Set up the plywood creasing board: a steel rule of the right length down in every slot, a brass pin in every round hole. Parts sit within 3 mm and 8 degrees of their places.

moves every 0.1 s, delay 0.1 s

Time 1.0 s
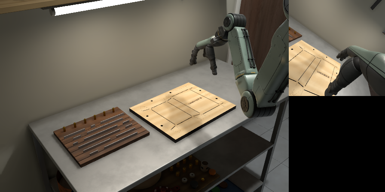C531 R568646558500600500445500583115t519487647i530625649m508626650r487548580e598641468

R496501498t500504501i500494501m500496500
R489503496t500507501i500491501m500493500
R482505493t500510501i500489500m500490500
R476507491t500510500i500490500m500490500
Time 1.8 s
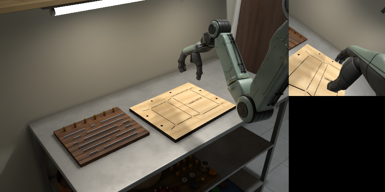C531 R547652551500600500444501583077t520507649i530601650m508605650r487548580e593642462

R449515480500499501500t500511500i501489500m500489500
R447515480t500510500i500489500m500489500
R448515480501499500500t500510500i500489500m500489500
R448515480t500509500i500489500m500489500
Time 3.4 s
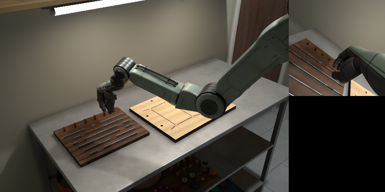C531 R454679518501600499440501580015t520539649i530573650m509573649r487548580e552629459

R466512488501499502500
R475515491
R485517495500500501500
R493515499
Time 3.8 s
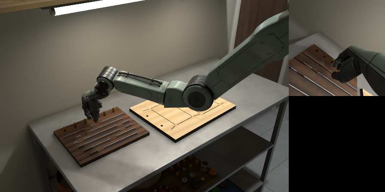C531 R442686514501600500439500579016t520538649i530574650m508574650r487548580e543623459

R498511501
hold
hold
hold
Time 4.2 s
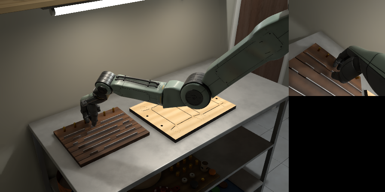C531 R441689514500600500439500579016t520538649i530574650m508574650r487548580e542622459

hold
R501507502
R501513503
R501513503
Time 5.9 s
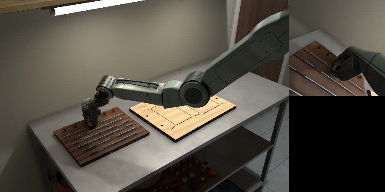C531 R442694515500600500439500579000t519545649i531564650m508564650r487548580e541621460

Rt501506497i499498498m500499498r500500497
R501501500t501510496i499497498m500497498r500500496
R501493500r500500496
R501484501r500500496
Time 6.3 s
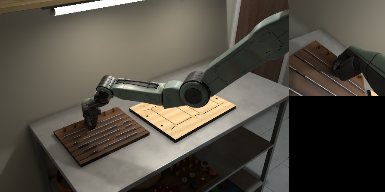C531 R442694515500600500439500579000t520547648i531564650m508564649r487548577e542622460

R506477505i499496498r500500497
R514474510500500499500m499496498r500500497
R526479519501500499500r500501497
R536487527501500498500
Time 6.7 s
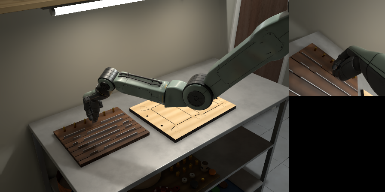C531 R446683518500600501439500579000t520547648i530564649m508564649r487548573e548626460

R544494533501500498500i499496499r500501497
R548498537501499498500
R551501539501499497500m500496499r500501498
R551500539502500497500
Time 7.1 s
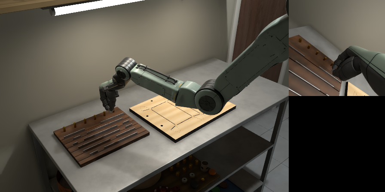C531 R467681533503600503439500579000t520547648i530564650m508564649r487550569e560632463

R551500538502500497500r500502498
R550501537501500497500
R550501538501500498500
R550500539502500498500
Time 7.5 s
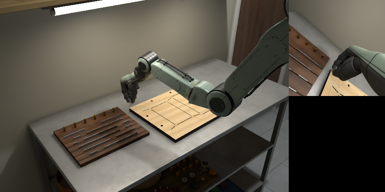C531 R490681549506600505438500579000t520547648i530564650m508564649r487552567e571635467

R551500538502500497500
R551500537502500497500
R550500538502500497500
R550500538502500498500
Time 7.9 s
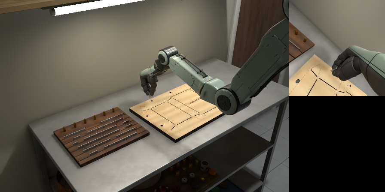C531 R513681566510599507438500578000t520547648i530564650m508564649r487552567e579636471

R550500538502500498500
R550500538502499497500
R550499538502499497500
R549500537502500498500
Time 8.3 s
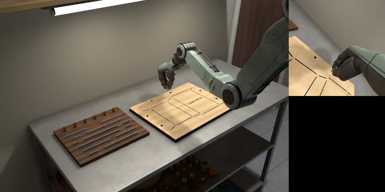C531 R536681582513599510437501578000t520547648i530564650m508564649r487552567e585634479

R545500534502500498500
R541500530502500498500
R533504525
R525510519501500499500
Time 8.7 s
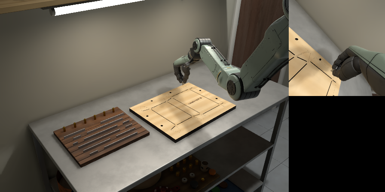C531 R555681597515598512437500578000t520547648i530564650m508564649r487552567e591631487

R515513512
R507513505501500499500
R502509501
hold
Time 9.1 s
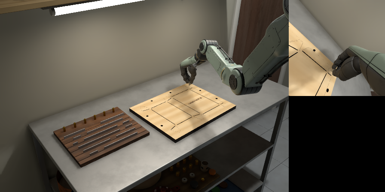C531 R561687601516598512437501577000t520547648i530564650m508564649r487552567e592629489

hold
hold
hold
R500501501498501498500
R500502502495502496500
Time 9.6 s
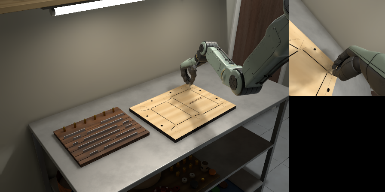C531 R562687601517598512437501578000t520547648i530564650m508564649r487552567e592629490

R499503503493502494500
R499503503493502494500
R499503502493502494500
R500503502493502494500
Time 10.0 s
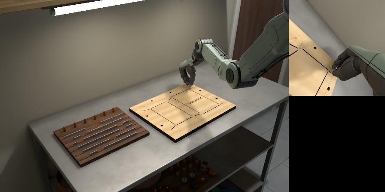C531 R562689602525597502440514579000t520547648i530564650m508564649r487552567e588623497

R500502502495501496500
R499502501496501497500
R499502500
R499502500
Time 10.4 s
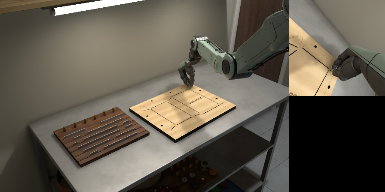C531 R562690602531595493443524578000t520547648i530564650m508564649r487552567e586618502

R500502501
R499500501
R499500501501500501500
R499500500503499502500
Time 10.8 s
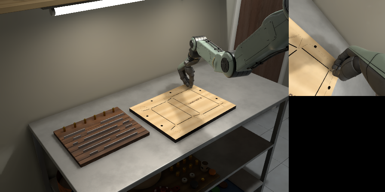C531 R562691602531595494443524579000t520547648i530564650m508564649r487552567e586618502

R501501497505498505500
R503501494506498509500
R505502494504498512500t500508498m499495498
R507504497502499513500
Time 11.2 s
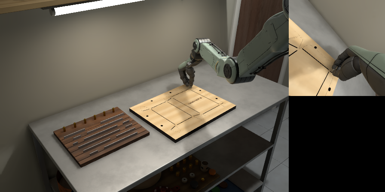C531 R562691601521598501439512578000t519547648i530564650m508564649r487552567e591625495

R506504500499499514500
R506504501498499513500
R504501502499500508500
hold
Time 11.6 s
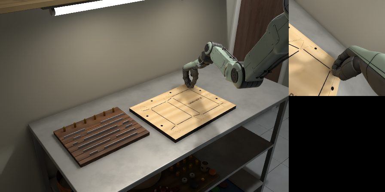C531 R564692601502600502437500578000t519547649i530564650m507563649r487552567e596626495

hold
hold
R500502500499500500500t500507498i500497499m500497498
R501503500499500501500t500502499i500499499m500499499
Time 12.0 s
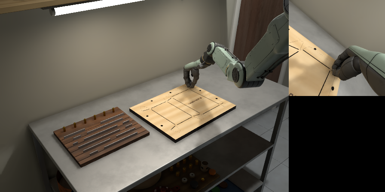C531 R563692601501600501437500578000t519547649i530564650m507563649r487552567e596625496

R501502500t500499500i500501500m500501500
R500501500
Rt500499500i500501500m500501500
Rt500499500i500501500m500501500
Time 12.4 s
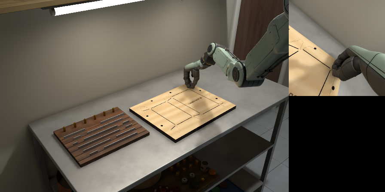C531 R564693601500600500437500578001t519545649i530565650m507565650r487552567e596625496

Rt500497500i500503500m500503500
Rt500493500i500507500m500507500r500499504
Rm500507500r500498506
Ri500505500r500499506
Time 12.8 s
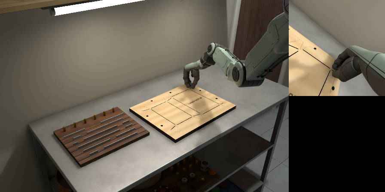C531 R564693601500600500437500578010t519541649i530570649m507570649r487551569e596625496

R500499500t500499500r500499507
R500492500m501501500r500499506
R498484498r500499505
R492479492
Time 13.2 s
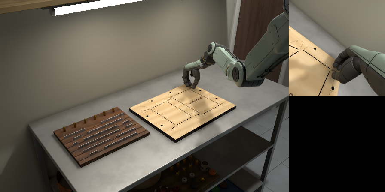C531 R564691601500600501437500578016t519538649i531573649m508573650r487549578e596626495

R483479484
R473486476499500500500
R464495468
R457499462
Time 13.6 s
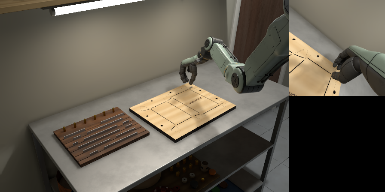C531 R554683593500600500437500578016t519538649i531573650m508573650r487549579e592631487

R454500459
R453500457
R453500457
R453500458
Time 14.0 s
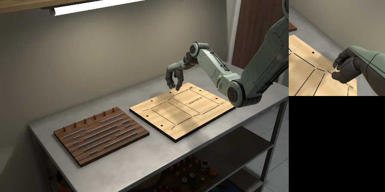C531 R533683575500600500437500578016t519538649i531573650m508573650r487549579e586637474

R453501458500501500500
R452501458
R452500457
R453500458
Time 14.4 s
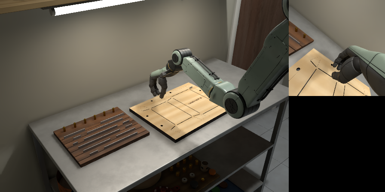C531 R512683557501600501438500579016t519538649i531573650m508573650r487549579e581639464

R453500458499500501500
R453500458
R453500457
R453500457
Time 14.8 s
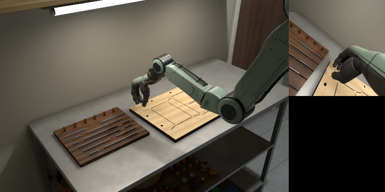C531 R490683538501600500438500579016t519538649i531573650m508573650r487549579e574639459

R453500458
R453500458
R453500458
R452499458
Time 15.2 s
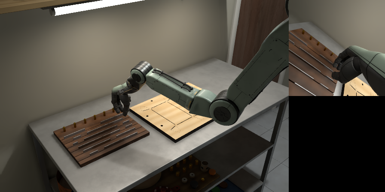C531 R469684520500600500438500579016t519538649i531573650m508573650r487549579e563636455

R453500457
R453500457500501501500
R454499458
R457499462
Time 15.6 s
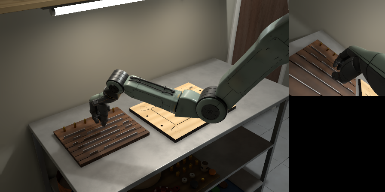C531 R447684501500600500439500579016t519538649i531573650m508573650r487549579e549629451

R462500466
R469503471
R476506477
R485511486
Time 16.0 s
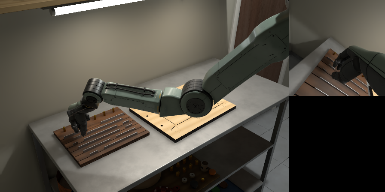C531 R431685488500600500439500579016t519538649i531573650m508573650r487549579e536620447

R493513494
R498509498
hold
R500499501500500500500
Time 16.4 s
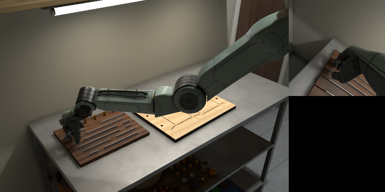C531 R428689485500600500439500579016t519538649i531573650m508573650r487549579e534618447

hold
hold
hold
R501505500t501504500i500498500m500497500
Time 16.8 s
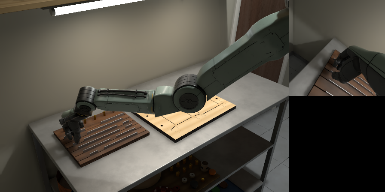C531 R428689485500600500439500579016t519538649i531573650m508573650r487549579e533618447

R501510500t501505500i500497500m500495500
R501512500t500505500i500496500
R500510501t500505500i500496500m500495500
R500506500t500504500i500496500m500495500
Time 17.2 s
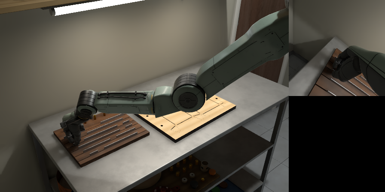C531 R428694485500600500439500579005t519544649i531569650m508568650r487549579e533617447

Rt500504500i500496500m500495500
Rt500499500i500496500m500496500
Rt500499500i500496500m499500500
Rt500502499i500499500m500499499
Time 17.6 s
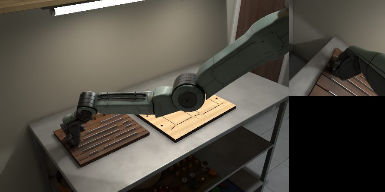C531 R428694485500600500439500579000t519545649i531565650m508564650r487549579e532617447

Rt501507498m500498499r500500499
Rt501511497i499499499m500496498r500500496
R500501501t501512497i499497498m499495498
Rt501510497i499496498r500500496
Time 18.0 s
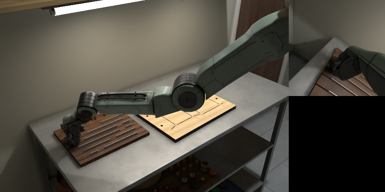C531 R428694485500600500439500579000t520548648i530565650m508564650r487549576e532617447

R500499501r500500497
R500492501r500500497
R501483501r500500497
R508476504r500501497
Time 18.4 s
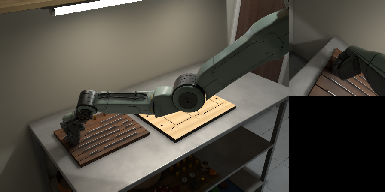C531 R428690485500600500439500579000t520548648i530565649m508564650r487549572e534618447

R517473508
R530480514500500499500t500509497m500494497r500501497
R540488519501499498500
R549495524
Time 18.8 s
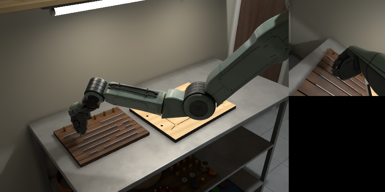C531 R441681491501600501439500579000t520548648i530565649m508564650r487550569e546628448

R555499527501500498500r499502499
R559501529501500497500
R560501529501500497500
R560501529501500497500
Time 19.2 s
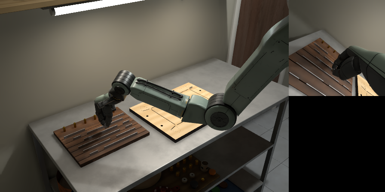C531 R466681502503600503438500579000t520548648i530565649m509564650r486552568e566638448

R559501529502500497500
R559501529
R559501529501500497500
R559500529502500497500
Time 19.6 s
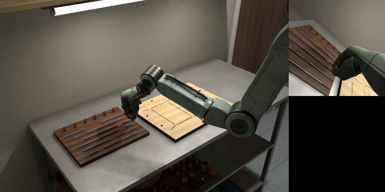C531 R493681514506600505438500579000t520548648i530565649m509564650r486552568e583644446

R559500529
R559501528501500498500
R559501528502500497500
R559501529502500497500
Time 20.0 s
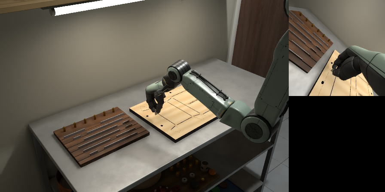C531 R519681526508599507438500578000t520548648i530565649m509564650r486552568e595646442

R558500529501500497500
R558500528502500497500
R559501528502500497500
R559500528
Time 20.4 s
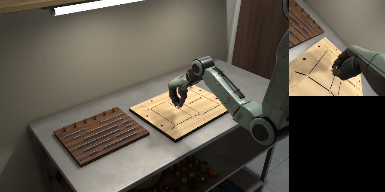C531 R546681539511599509437500578000t520548648i530565649m509564650r486552568e600646439

R558500529502500498500
R558500529502500497500
R558500528502500497500
R554500526502501497500
